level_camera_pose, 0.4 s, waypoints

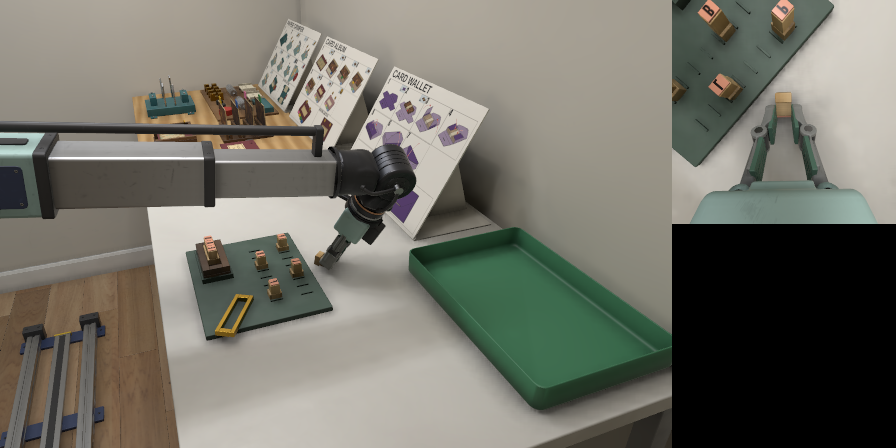R -17 544 877, -45 86 23, 44 -1 90, 18. Base. Camera 1367, -1 47 88, 100 2 0
R496636469455586523544499590018 B500500500

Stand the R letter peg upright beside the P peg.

R491627477490599490549514586009
